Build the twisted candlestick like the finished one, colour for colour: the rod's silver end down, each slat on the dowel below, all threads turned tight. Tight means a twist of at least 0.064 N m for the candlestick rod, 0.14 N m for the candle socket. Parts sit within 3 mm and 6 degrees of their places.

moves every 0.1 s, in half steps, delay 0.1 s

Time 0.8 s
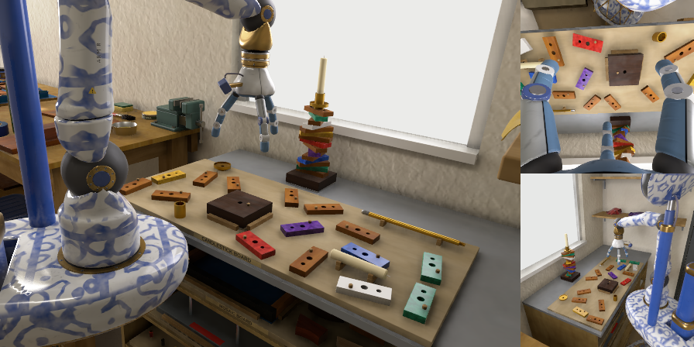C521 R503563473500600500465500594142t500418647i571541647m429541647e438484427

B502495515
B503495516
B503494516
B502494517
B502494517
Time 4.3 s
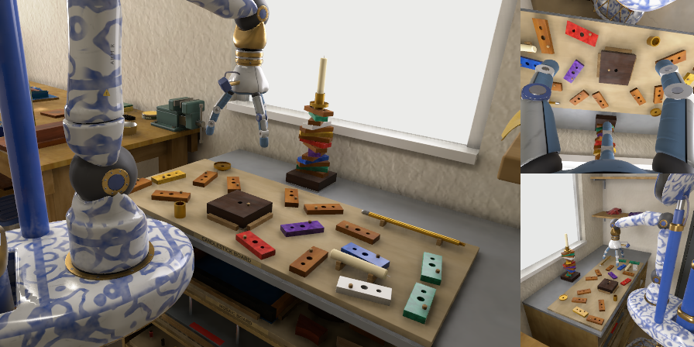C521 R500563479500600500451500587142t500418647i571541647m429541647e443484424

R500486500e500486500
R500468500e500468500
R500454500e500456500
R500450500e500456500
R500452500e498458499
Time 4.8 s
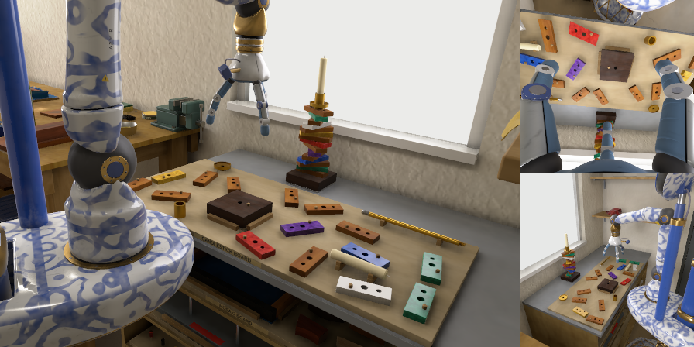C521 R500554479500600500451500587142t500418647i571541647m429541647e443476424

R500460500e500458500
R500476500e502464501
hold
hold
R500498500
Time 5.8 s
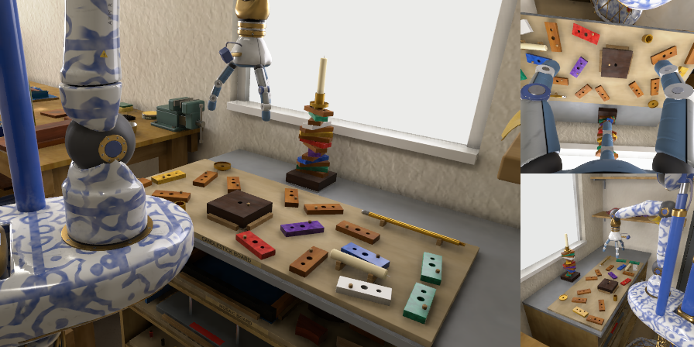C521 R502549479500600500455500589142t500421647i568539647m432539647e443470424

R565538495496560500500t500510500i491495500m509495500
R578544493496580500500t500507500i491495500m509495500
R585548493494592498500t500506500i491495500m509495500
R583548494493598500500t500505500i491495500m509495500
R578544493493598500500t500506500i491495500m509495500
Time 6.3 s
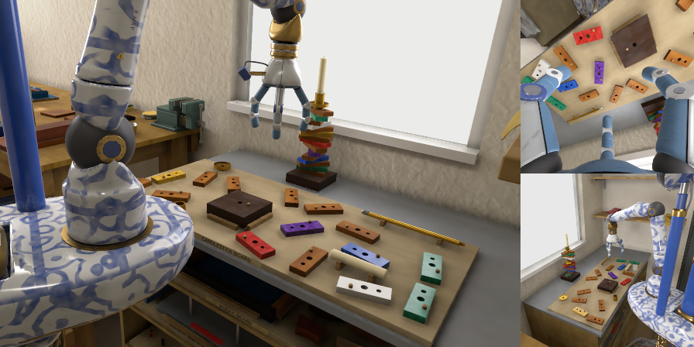C521 R521560478498600495519506598109t500435647i553531647m447531647e457472434

R575542494493598503500t500507500i491494500m509494500
R571540493495596504500t500508500i491494500m509494500
R569540492495596504500t500508500i490494500m510494500
R569538492497598505500t500508500i490494500m510494500
R568538494500598504500t500508500i489494500m511494500
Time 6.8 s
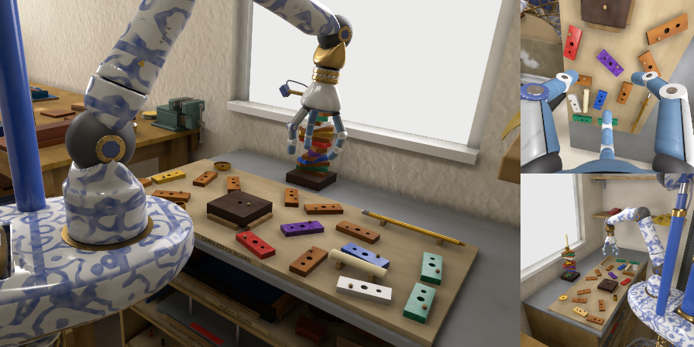C521 R540571476488599494588514545081t500446647i540523647m460523647e476481445

R566538493500598504500t500508500i489494500m511494500
R565536492501598506500t500511500i489494500m511494500
R565536492503596507500t500512499i490494499m510494499
R565538492504596505500t500513499i494497499m506497499
R566538493505598503500t500513500i496498500m504498500
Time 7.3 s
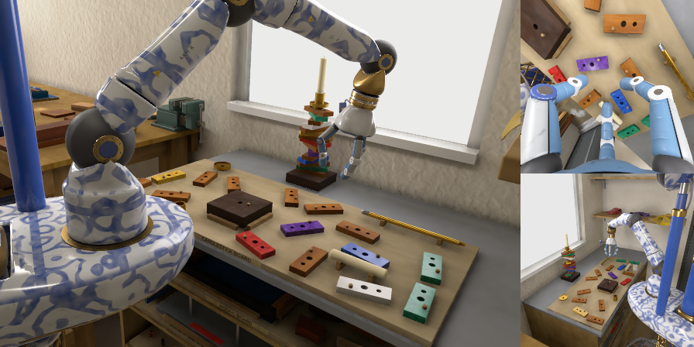C521 R558581475482598508588520458047t500462647i525514647m475514647e492494450

R566536493508596503500i499500500m501500500
R568538491508598503500t500504499i490494497m510495497
R569540492508598503500t500502500i499499500m501499500
R574542493509598501500t500504499i497498499m503498499
R578544493509598497500t500510497i492495496m508495496
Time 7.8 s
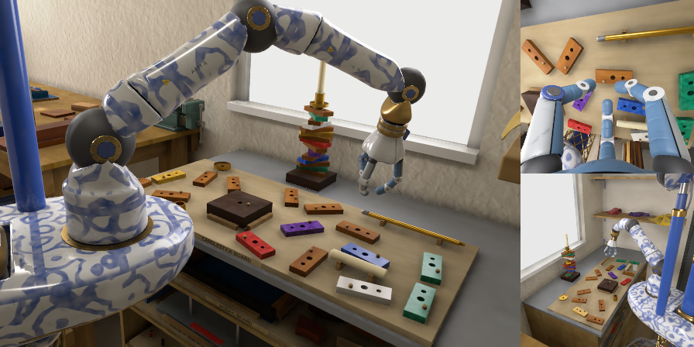C521 R576592474493597525521526406031t500473646i519511646m481511646e503505450

R581546493508596495500t500501500i501501500m499501500
R577546495508586495500i504503502m496502502
R572542496506574494500t500496502i507504503m493504503
R554530497505552496500
R533516500502530497500
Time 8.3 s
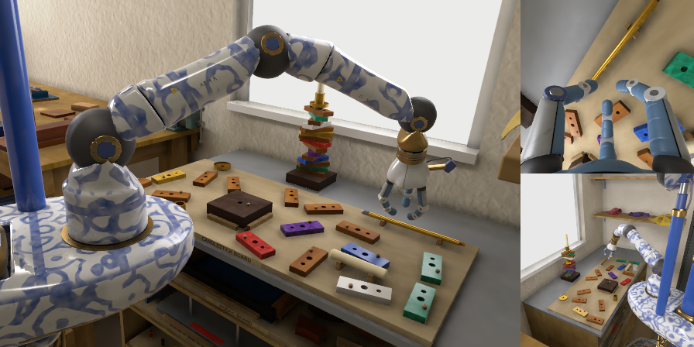C521 R597604472516595527450531419033t500475646i521512646m479512646e510516452

R516506498
hold
R500500500501500498500
hold
R499500502
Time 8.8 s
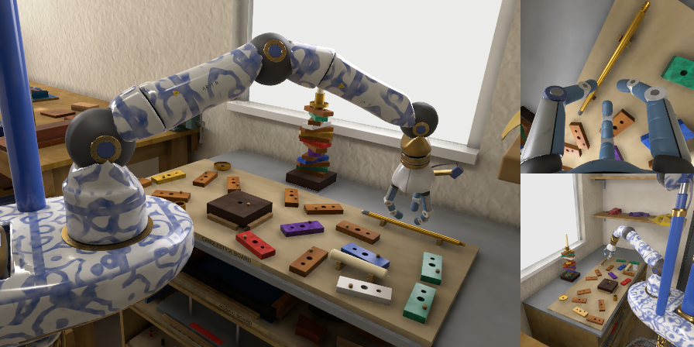C521 R600606472519595526443533424034t500475647i521512647m479512647e511519452

R501508506
R504522512500502500500
R510538518
R511546519
R509542515
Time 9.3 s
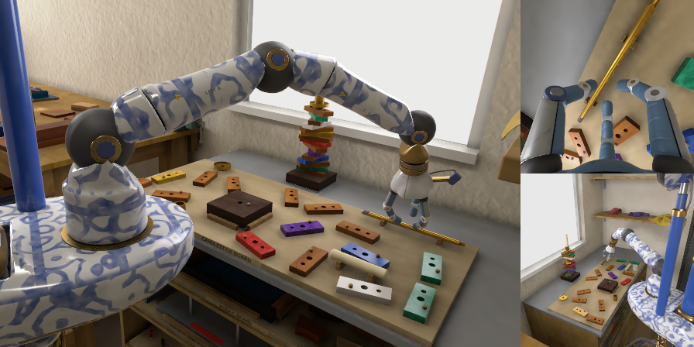C521 R601612475519595526443532425034t500475647i521512647m479512647e512523453

R506530509
R502516504
hold
hold
hold
Rt500505500i496498500m504498500
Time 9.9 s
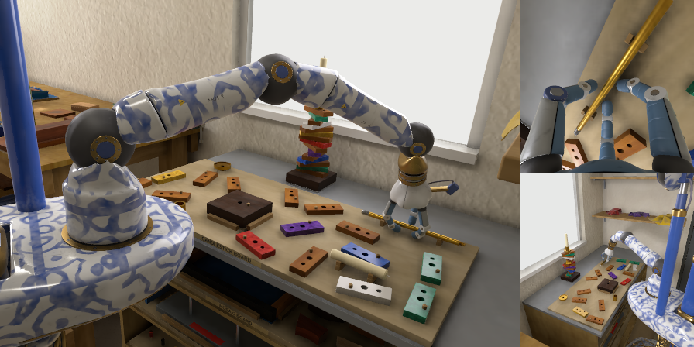C521 R602617477520595526443533425034t500475647i521512647m479512647e514529454

hold
Rt500505500i496497500m504497500
Rt500505500i496497500m504497500
Rt500505500i496497500m504497500
Rt500505500i495498500m505498500
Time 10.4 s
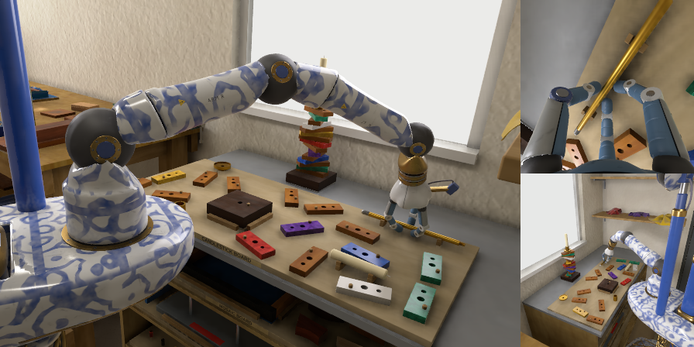C521 R602617477520595526443533425022t500482647i517509647m483509647e514529454

Rt500499500i495498500m505498500
R500500500t500499500i495497500m505497500
Rt500499499i495497499m500499499
Ri495496499
Ri495496499
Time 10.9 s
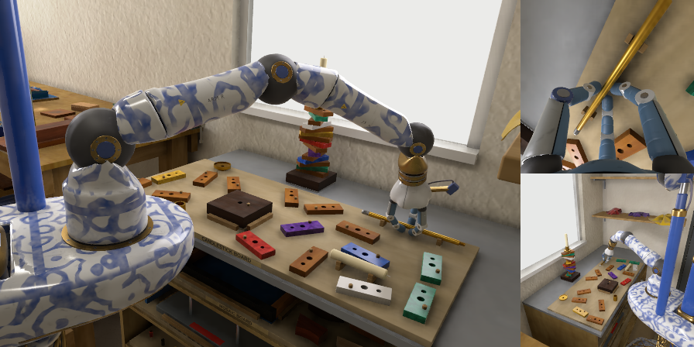C521 R603617477520595526443533425015t500481647i511507647m488507647e514529454

Ri495496499m499500500
Ri495496500
Ri498498498
Rt500508497i490494494m508495496
Rt500515493i483489487m516491490
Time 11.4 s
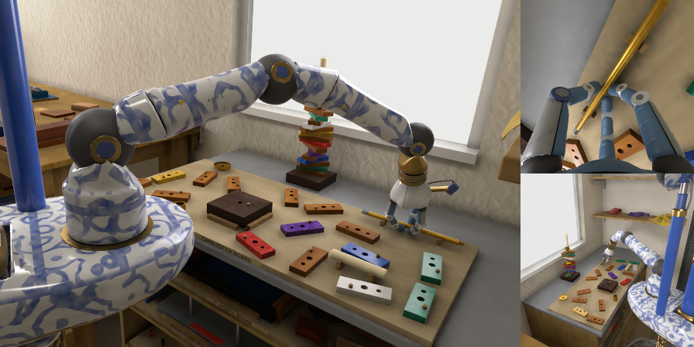C521 R603617477520595526443533425012t500481647i507505647m488507646e514529454

Rt500518491i479487484m520489487
Ri483487486m515491490
Rt500517492m515491490
hold
hold
hold
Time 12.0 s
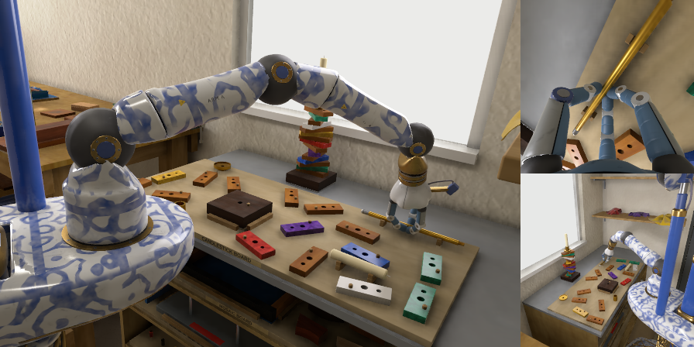C521 R603617477520595526443533425006t500483646i504505645m492505643e514529454

hold
R500496500
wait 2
Rt500517491i484486487
hold
R498496499
R498486499e496494507
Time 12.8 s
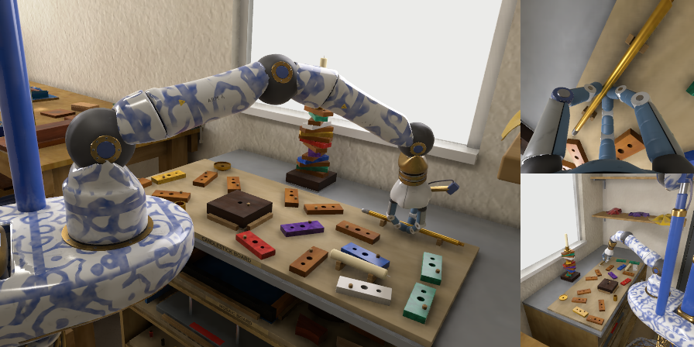C521 R603617477520595526443533425006t500483646i504505645m492505643e514529454

R498472499
R486450503502492501500
R468430501503480502500
R442426505507454507500
R421432508512432510500
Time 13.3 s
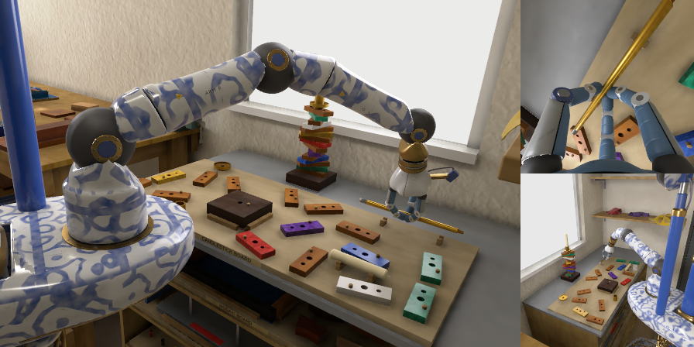C521 R598605477516594530451533420006t500483646i504505645m493505643e510519453

R408438510516426508500i485485487
R405440510523428505500
R401442512527428503500
R405448510532428502500
R408454510539428494500
